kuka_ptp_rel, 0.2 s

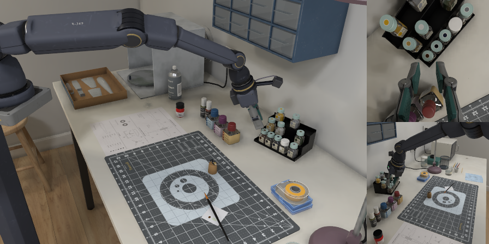R joints -18 82 35 43 -47 39 -141, 704 343 83, 36 22 -91, 21 -97 -15, 27. Camera 764 -583 614, -27 82 -51, 95 31 -1

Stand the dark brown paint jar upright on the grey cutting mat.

PTP_REL {A1 -1.48, A2 4.08, A3 0.93, A4 -6.41, A5 0.56, A6 1.38, A7 -2.76}
